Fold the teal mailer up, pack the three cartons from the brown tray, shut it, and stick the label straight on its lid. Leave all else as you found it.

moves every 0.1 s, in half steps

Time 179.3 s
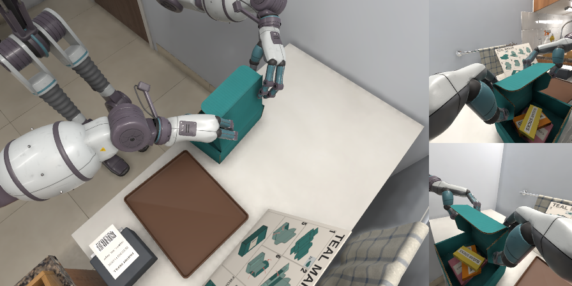C563 R497663343537585537593468480049t521523653i530593655m506593654e349630281 L528663382474584453455533583049t521477653i530408654m506408654e454668498

R476516520491498473500t501500501 L476516520476502483500t500501500i500499500
R473518521488494468500 L476516520473506480500t500499500i500501500
R473524521487494467500 L476522520473508480500t500498500
R476526518488492468500 L476524518473508480500
R479528517488490468500i500499500 L478530519473508480500
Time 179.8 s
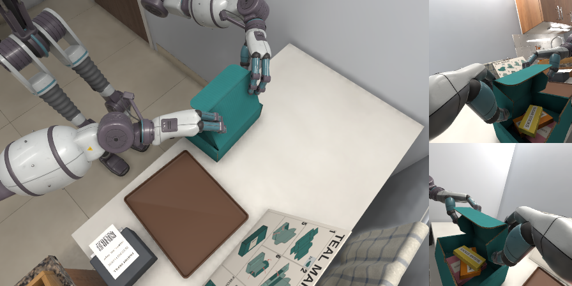C563 R492668348558576531581442489050t522523654i530594655m506593654e335645288 L523667386486574434467559574048t521476653i530407655m506408654e438677502

R481528515488492469500t500500499 L481528515474508482500i500502500
R487520511491496481500 L489520509482506489500
Ri500498500 Li500503500
L500502500
hold
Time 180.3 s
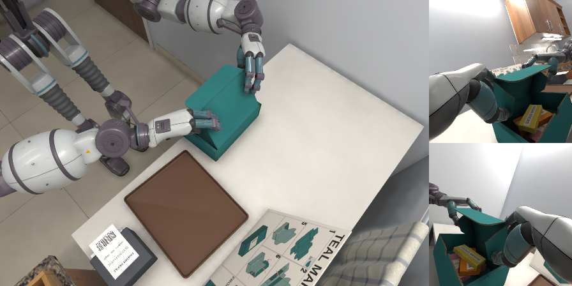C563 R490671350565570529574433495050t522523653i530593655m506593654e328654295 L521670388489568427474569568048t521476653i530408655m506408654e430681500

R500506500 L500504500i500502499
R498512501503504503500t500504500i500496500m500498500 L501510498506504502500
R496520501506508508500t500508499i500494499m500497499 L502520499513508504500
R498520499505504518500t501510499i500493499m500497499 L504518499523512509500t501500500
R501512496504494528500t500504499i500495499 L504512499528514510500t500501500i500501500m500499500
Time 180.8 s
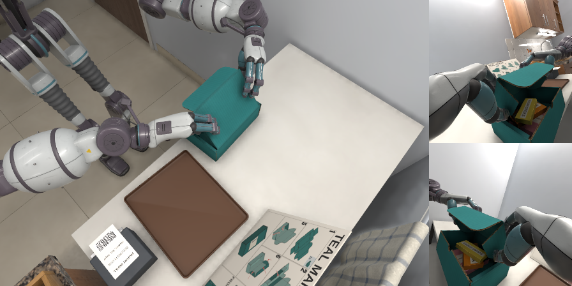C563 R489674350560575530580440491040t522530652i530590654m506590654e328654295 L521673388481575437476559577047t521476653i530409654m506408654e436679502

R502506494501486532500t500498500i500500501m500501500e554394422 L506506500531516507500i500500501
R500510494499480533500t500494501i500503501m500502501e556390429 L506508502532518505500t500501500i500499500m500499500
R497506495497478532500t500494501i500503500m500503501e559390440 L505504504530520503500
R498500493496478530500e560394451 L505494504527522501500t500498500i500501500m500502500
R498498493496482522500i500501500 L507476504518516501500t500499500i500499500m500501500
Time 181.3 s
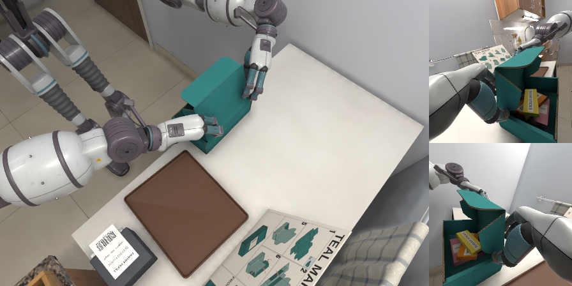C563 R488676349532588536593464506048t522524653i530593655m506593654e342628279 L522675389470588462490536593048t521476653i530407655m506408654e453667502

Ri500501500 L509456507511506499500t501487498i500507499m500504499
Rt500499500 L496440522505492497500t502474494i500516497m500508498
L476436539504482495500t503467490i500522495m500511497
L461440547507474491500t499509502i500496501m500500501
L453446541507468490500i500488503
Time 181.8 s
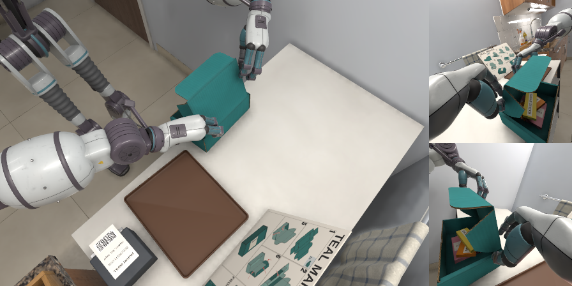C563 R487676349529589536594466508049t521524653i530594655m506593654e345623277 L517660398479591465479531593022t522459651i530418653m506415653e454663512

L454460510507464490500e461508547
Ri500499500 L457472477507464490500i500496501e471516513
L460484459509466490500e478520490
L460492457509466490500i500501500e479524477
L460498464508464488500e473532469
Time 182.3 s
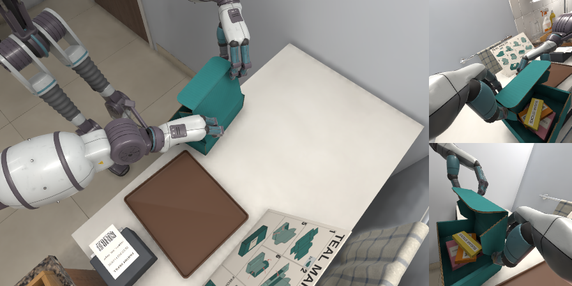C563 R487676348529589536594466508049t521523653i530593655m506593654e345622277 L507655392499595469452527584041t520473653i530411655m506412654e447666516

R499502502t500499500 L461504470508464488500
L462506472510464488500
L463506471510464488500t502499500
Rt501501501 L463508469510464488500
L463508469510466488500
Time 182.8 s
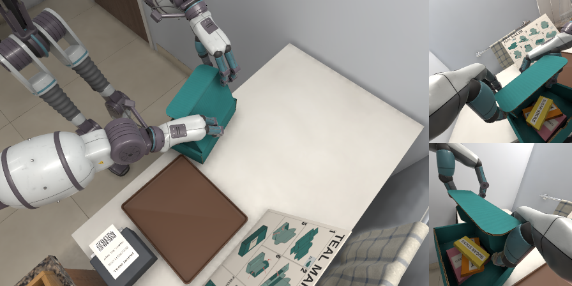C563 R487676348529589536594466508051t521521653i530593655m506593654e345623277 L498656385518596479430527566042t518474653i530412655m506412654e439676505

L475506478507476491500t503498500
Rt501502500 L487502486t507496500
Lt511494500
Rt501503500 Lt512493500
Lt513492500
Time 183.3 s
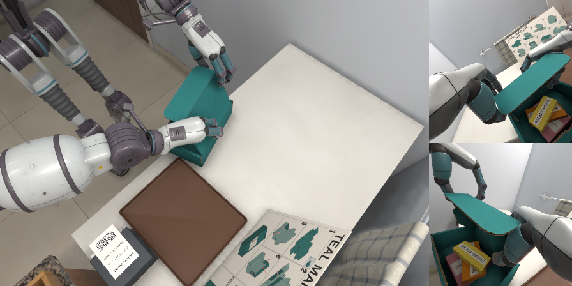C563 R487676348529587539593465508051t521522654i530593655m506593654e345621276 L497656385521596481427529562044t515476653i530412655m506412654e436679500

Rt502503499 Lt514492500
Lt514491500
R502502509493502504500 Lt515491500
Lt514491500
R503504511 Lt514491500
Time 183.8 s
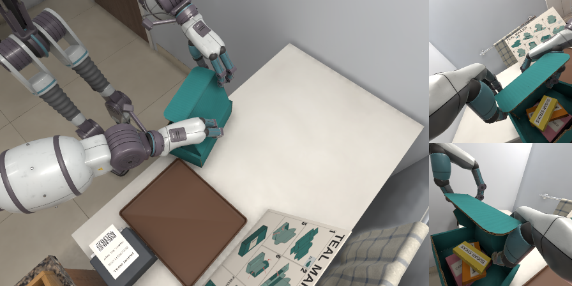C563 R487676347529587540593465509050t522523653i530593655m506593654e345620275 L497656385521596481427529562042t520474653i530412655m506412654e436679500

hold
Lt514491499
R502504513 L499504489
R515502515t500502500 L511502491
R526500518 L523500494
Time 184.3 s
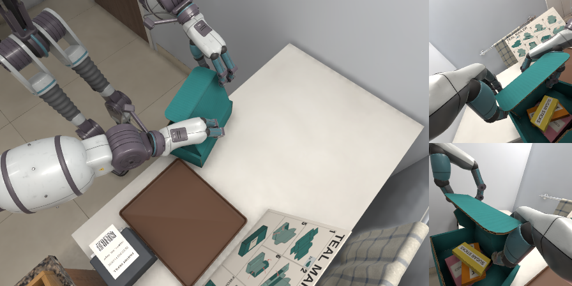C563 R489675347529587540593465508050t522523653i530593655m506593654e346620276 L498656385521596481427529563040t522472653i530412655m506412654e437678500

R532500520491504504500 L530500496502498501500
R534500520491506504500 L532502497
R534502512491508502500 L536500498504500501500t505496500
R536500506494508500500t500501500 L540498497502502501500t501499500
R537500500496510501500 L545498496500506500500t499501501
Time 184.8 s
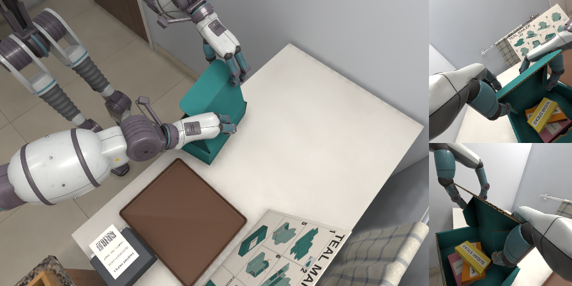C563 R497675350529588537594466506049t522523653i530593655m506593654e353624279 L507655384520596481428528564034t532466653i530411655m506412654e442676499

R540500499496510501500 L549502495500508500500t497502501
R540500497496510499500 L554502495500508500500t495503501
R542498498498510499500 L554502495500508500500t494503500
R540500497498510499500 L550502493500508500500t493503500i500502500
R540498497498510499500 L550500493500508500500t494502499
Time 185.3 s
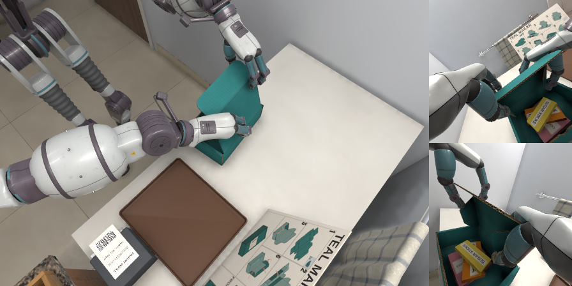C563 R508675349532589534594467498049t522523653i530593655m506593654e361629284 L521655383519596480433527569040t524472654i530411655m506412654e449671499

R538500496498510499500t499501500 L550502492500510500500t495501499
R538498496498510499500 L551502490499510498500i500502499
R537500494498512499500 L549502489499510498500t498500500
R536500492498512499500 L549502489500510500500
R536502492498510499500 L548502487500510500500
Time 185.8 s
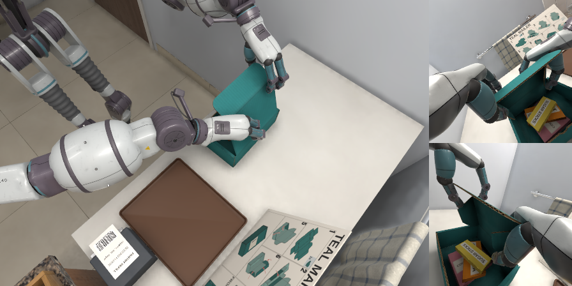C563 R518675347535589530594467490050t521523653i530593655m506593654e368634290 L534655380517596479440527575042t520474653i530412654m506412654e457666497

R536502492500510500500 L546504486498508499500t500498500
R528506496500508500500 L536506490498508499500
R521506498498506499500 L527508493t501498500
R513504499t501501500 L515506498t501498500
Lt502498500i501502500
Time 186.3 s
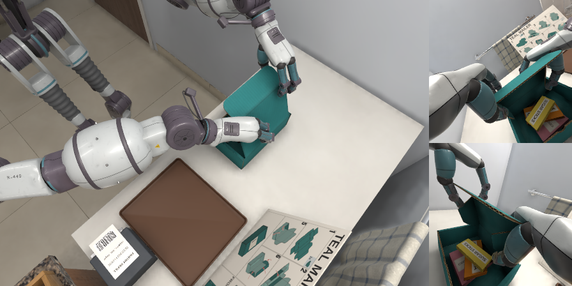C563 R524676346536589528593467485050t521523653i530593655m506593654e372637293 L541656378516596478444528578041t520473653i530411654m506412654e461663495

Lt502497500
L501504498
Li500502500
R500500500502502499500m500498500
R494494498512512493500m500495500
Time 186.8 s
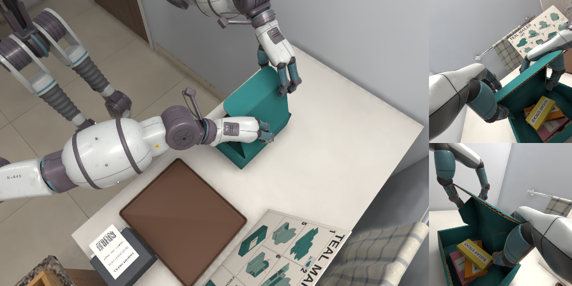C563 R524675346537588529593466483049t521523653i530593655m506592654e372637294 L541656378516596477444528578041t521473653i530411655m506412654e461663495

R488488499520520487500m500495500 Lt502497500i499502500
R482486497525524484500t500505500i500497500m500500499
R482482499526524482500t501512498i500493499m500500499 Li499503500
R484484499525526484500t501518497i500489498m500498499e452576551
R485484500527526485500i500490498
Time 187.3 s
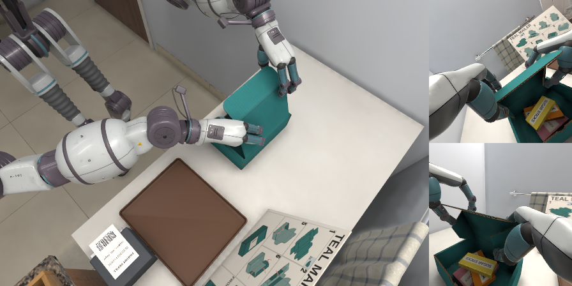C563 R520671346555574538581462456032t522535652i530587654m506588653e360655303 L541656378516596477444528578040t522472653i529411655m506412654e461663495

R485484502528524483500t501511498i500488498m500494499
R483486501525524484500t501507499i500489498m500494499
R487488501518520487500t501506499i500491498m500495499 Lt500499500
R492490498513514491500t500506499i500493499m500495500 Li500503499
R499494496508508494500t500507498i500495499m500496500
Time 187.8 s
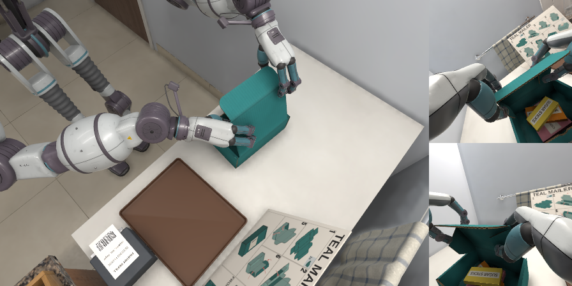C563 R517667346569561540569463437014t522543651i530576652m506580653e352671318 L541656378516596477444528578040t522472653i530412655m506412654e461663495

R503496497i500495499m500496500
R503498497t500507499i500495499m500497500
R504498495m500497500
R504498495i500496499m500497500 Li501503500
R505496495t501507498i500494499m500497500 Lt499499499i501504500
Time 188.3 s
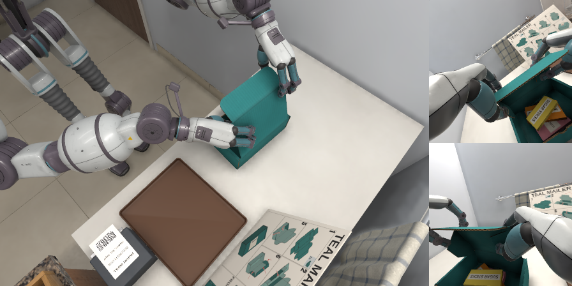C563 R518666345570560539568463436007t521546651i530573652m506575653e352671320 L541656378516596478443528578040t522472653i530411655m506412654e461663495

R505496495m500497500
R504496495t501508498i500494499 Lt499499499i500504499
R503498497t501509498i500493499m500498500 L498502499500502500500
Ri500493498m500497499 Lt500499500
R502496499t502510497i500492498m500496499
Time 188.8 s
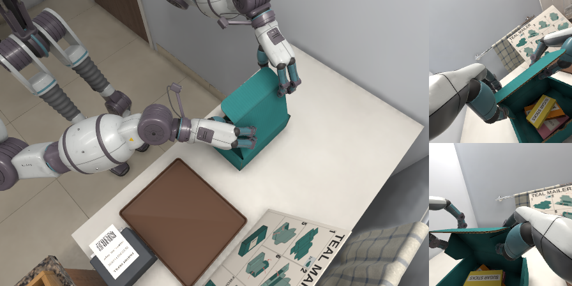C563 R519666345570560539568463436005t521546651i530571653m506572653e353671319 L541656378516596477444528578040t521473653i530412654m506412654e461663495

Rt502511497
R502498499t502512497
R502498499i499492497m501496498 L500502500
Rt502513496 Lt500498501i499502500
Ri500491497m500495498 Lt500497501
hold
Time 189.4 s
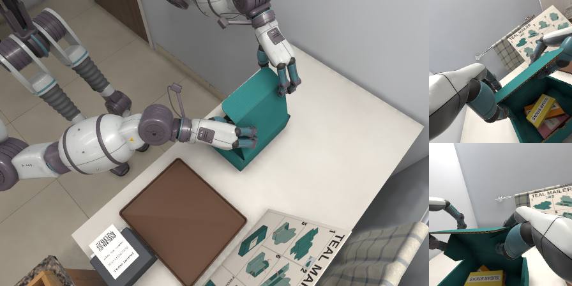C563 R520665344570560539568463436005t521546652i530571654m506572653e354670319 L541656378516596477444528578041t521473654i529412655m506412654e461663495

R500500500
L502500501t500499499i501502499m500498500
L505494504t501502499i501499499m500496500
L509488511t501503499i501498499m500496500
L515490519t501503500
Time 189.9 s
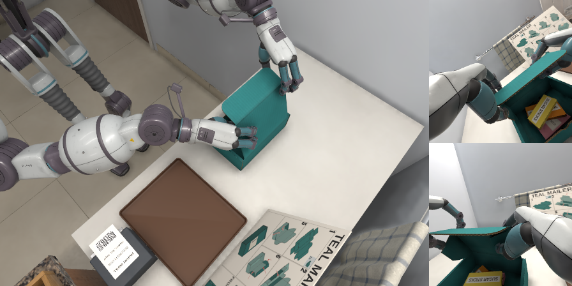C563 R520665344570560540568463436005t521546652i530571654m506571653e354670319 L542655379516596477444528578045t522475653i530410654m506408654e462662495

L522496525t500501500i500499500m500501500
L526502526497500503500m500501500
L525504522492500506500
L519512514484502514500i500500501
L512516508477504521500
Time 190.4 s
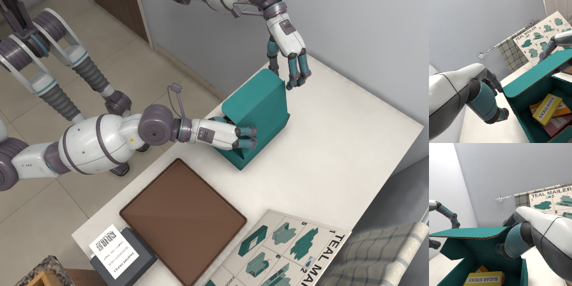C563 R520665344570560540568463436004t521546652i530571654m506571653e354670319 L548656384509595470443530576046t522475653i530409655m506409654e462661499

Ri499491497m501494498 L509518505473504523500
L510518503473504523500e480520490
L510522503472504525500
L510522503470504525500
L510520503470502525500
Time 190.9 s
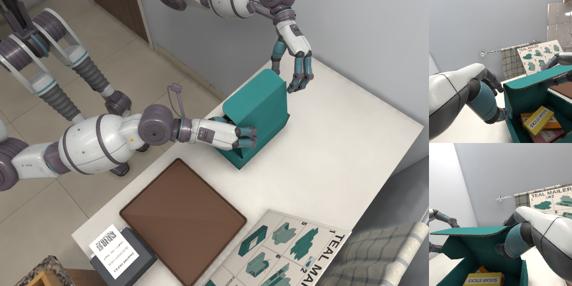C563 R520666344570560539568463436004t521546652i530571654m506571653e354670319 L549661384487583446438536570046t522475653i530409655m506409654e458665497

L508520500470502525500
L508522500473504523500
L506524500473504523500t500499500i500503500m500502500
L502520494477504521500m500501500
L494516486484502514500t500493499i500506499m500502499
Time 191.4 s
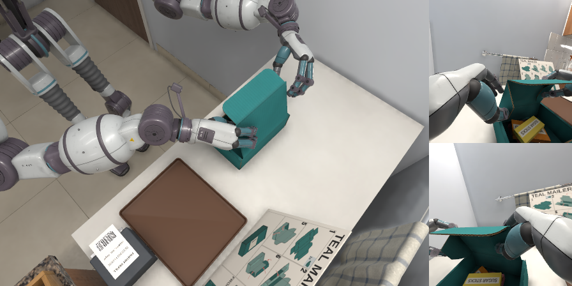C563 R520666344570560539568463436004t521546652i530571654m506570653e354670319 L550665383470564429433538563043t522474653i530412655m506410654e454670490

L486508477491500508500t500498500i500501500m500502500
L477508471t500496500i500504499
L474506468t500497500m500501500
L474504468t500495499i500506499m500502499
L475502470t501495499i500506499m500503499
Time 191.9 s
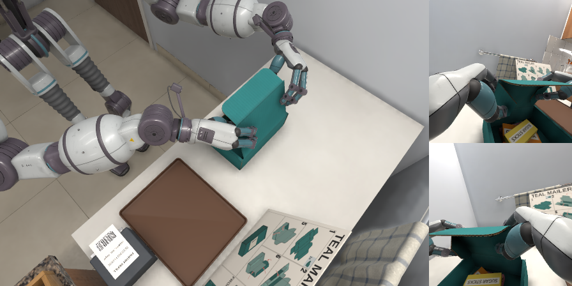C563 R520665344570560540568463436004t521546652i530571654m506571654e354670319 L544666375469562428432538562032t521468652i530417654m506413654e451672487

L479502473t501495499
Rm500494497 L481500478t501495499i500505499m500503500
L485498481t501495499i500505499m500503500
L490498485t501495500i500505499
L495500490t501495500i500505500m500502500
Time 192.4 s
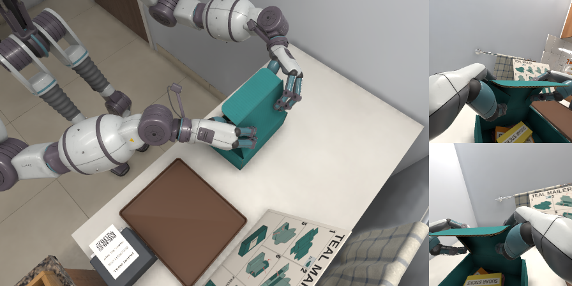C563 R520665344570560540568463436004t521546652i530571654m506571654e354670319 L541666370469562428432538562022t522461651i530421653m506417653e449674485

L498500493t501494499i500506499m500503500
L500498494t500493499i500508499m500504500
Lt500493498i500509498m500505499
Rt502512496i500492497m500493496 L501498496t500492498i500508498m500504499
Lt501492498i499508498m500504499
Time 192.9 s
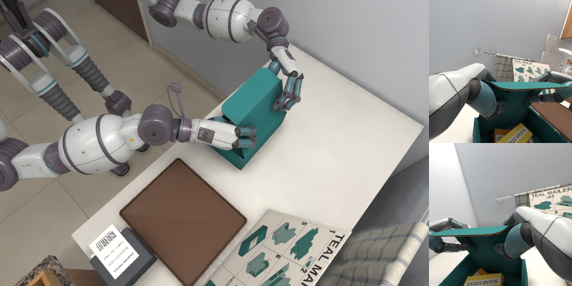C563 R520665344570560540568463436004t521546652i530571654m506571653e354670319 L541666369469562428432538562009t522455650i530428653m506423653e449674484

L502500499m500503500
L502500499t500495499i500505499
Lt500497500i500504499m500500501
L503500497t500500501i500502500
Li500503500
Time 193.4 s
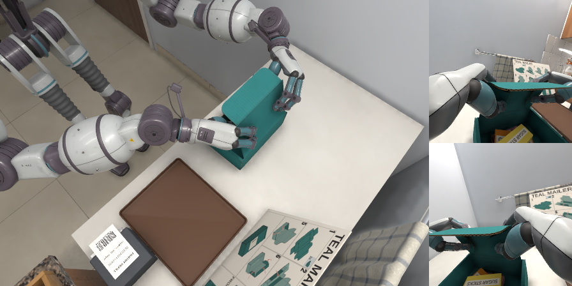C563 R520665344570560540568463436004t521546652i530571654m506570653e354670319 L541665369469562428432538562009t522456652i530428653m506425653e450673483

Lt500497499i500504499m500501500
Lt500498499i500502499
Lt500496499i500503499
Lt499498499i500502499
R499500502498500499500t502515495i499490496m501492495 L498500499499500498500
R494504507492500491500t502517495i499489496m501491495 L495504505492500491500t500497499i500503499
R488508511488500484500t502517494i500488496 L489508509487500486500t500496499i500504499m500501500
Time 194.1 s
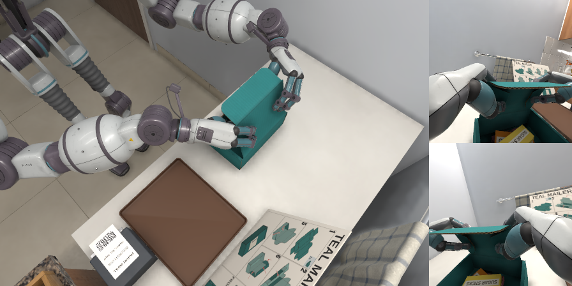C563 R519666345572558538566458438004t521546652i529571654m506570653e353671320 L541666369471560426433543561008t521456651i530428653m506426653e448674483

R484512512485502481500 L484510514485500481500t500495499i500505499
R486512513485502481500t502517494 L484510512485500481500t500493498i500507498m500502499
R488514513485502481500 L487512511485500481500t500491497i500509497m500502499
R488514511485500481500 L487512511485502481500t501489497i500510497m500502499
R488516511485500481500 L487516511482502482500t501487496i499512496m500502499
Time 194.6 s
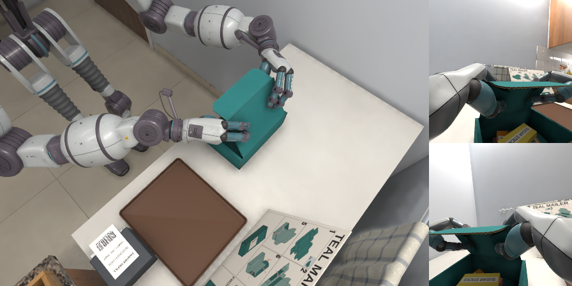C563 R515668348581550530558440445004t522546652i530571654m506570653e345680332 L537668372481554418443562554006t522454651i530428654m506428652e439680482

R491518510485500481500 L487516509482500482500t501485495i499513495m500503499
R491520510485502481500 L487516509485500481500t501486495i499514495
R491518508486502484500 L488516507486500484500t501485495i500515495m500504499
R496514505491502489500 L495512505
R499508502 L498506501497502497500t501484495
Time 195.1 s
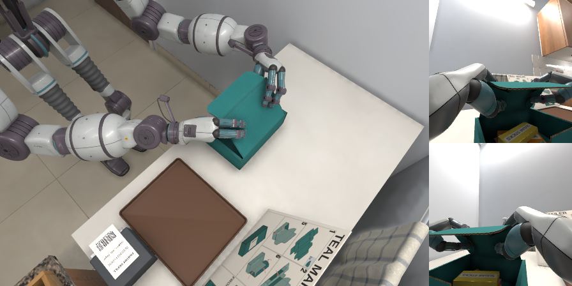C563 R513671349587542524549427453004t522546652i530571654m506570653e341687348 L535670374487546412451574545005t521454651i530429654m506429652e430684478

R502504501500500500500
hold
hold
Ri499488495m500490495 L499500502503500503500t501489496i499511496m500503499
L499500504505498505500t500497499i500503499m500501500
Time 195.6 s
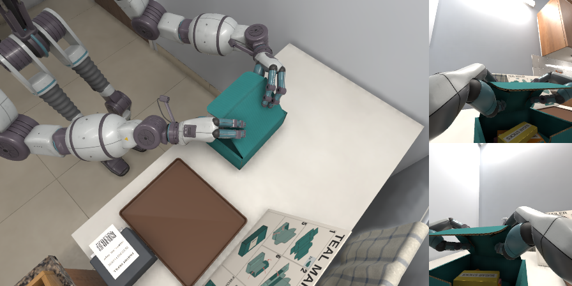C563 R513671350587542525549427453004t522546652i530570654m506570653e341687348 L535670374487546412450573546005t521454652i530429654m506429653e431684478

L498498508505498505500t500501500i500499500m500499500
L497498510505498505500
L497498510505498505500t500501500
L499496510504498507500t500499500
L502496513504498507500t500501500i500500499m500500499
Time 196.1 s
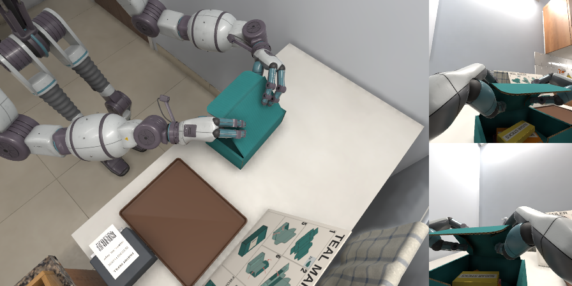C563 R513671350587542525549427453004t521546652i530570654m505570653e341687348 L535670376485549414445568548011t521457652i530426655m506426654e430684482

L505496518505498505500t501505500i500495499m500495499
L512496524t501511500i500489499m500490499
L517496528t501516500i499485499m501485500
L521496529t501516500i499490500m500489501
L523496529t500512500i500497501m500496501
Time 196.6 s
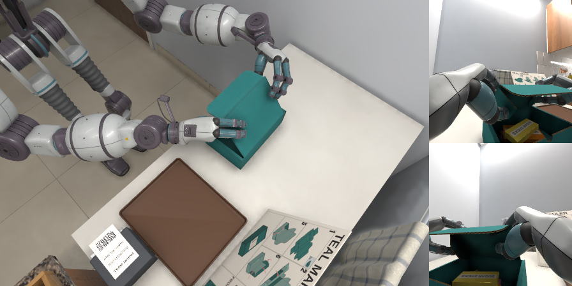C563 R514671350587542525549427453004t521546652i530571654m505570653e341687347 L538669383485550415443567549045t522476653i530411654m506411653e432683486

L526494534t500505500
L527490537t500497501m500501501
L525478536504500501500t500494501
L518466532508498500500t500494500
L502440521518496501500
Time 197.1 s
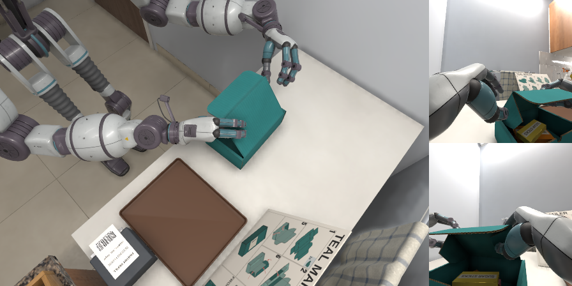C563 R514671350587542525549427453004t521547652i530571654m505570653e341687347 L544663392486553417443564551041t522473653i530412655m506411655e437680492

L485422510526494503500
L480422498532494503500
L480442490534494504500e547460547
L486462484534494504500
Rt501516495m501489494 L489478480535494502500
